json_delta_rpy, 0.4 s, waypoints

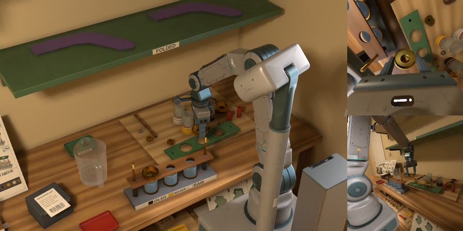R 458 16 144, 0 0 -100, 94 -34 0, 59. Base. Camera -764 872 1328, 68 -41 -60, -53 -85 -1

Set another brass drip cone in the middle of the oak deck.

{"arm": {"position": {"x": -46.5, "y": 149.0, "z": 5.3}, "rotation": {"roll": 0.4, "pitch": 0.2, "yaw": 10.7}, "grip": 0.45}}
